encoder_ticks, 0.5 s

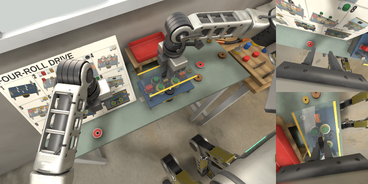R joints 107 8 -89 78 -74 97 -14, 449 16 145, 0 0 -100, -100 10 0, 13. L joints 108 57 -89 95 101 -105 33, 448 303 156, 1 0 -100, -11 -99 0, 43. Torso joints 323. Camera 211 267 624, 42 -20 -89, -51 -86 -4
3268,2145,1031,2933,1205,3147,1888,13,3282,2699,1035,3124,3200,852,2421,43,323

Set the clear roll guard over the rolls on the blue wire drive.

3262,2148,1027,2942,1200,3140,1891,0,3281,2699,1035,3124,3200,852,2421,43,323
